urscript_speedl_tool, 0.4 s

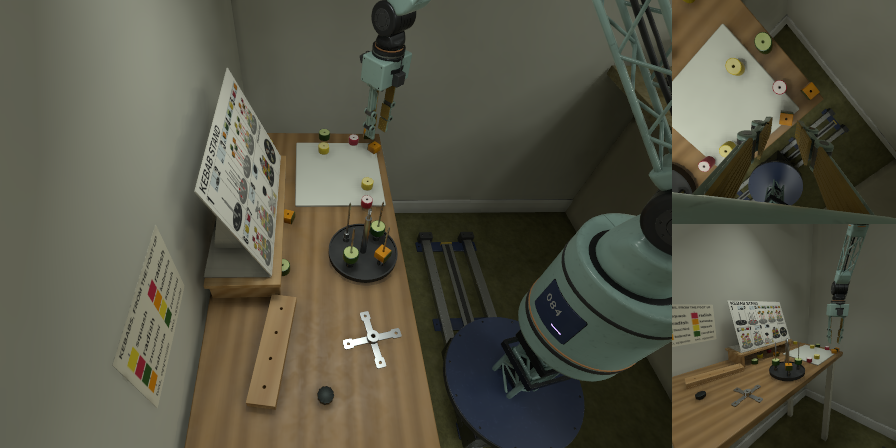R 169 764 1045, 0 100 -1, 73 1 68, 48. Base. Camera 874, 4 77 64, 100 -5 0

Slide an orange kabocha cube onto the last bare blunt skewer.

speedl(in_tool([0.006, 0.007, 0.014, 0.00, -0.02, -0.06]), a=5)
rq_move(186)
set_base([0.000, 0.000, 0.000])
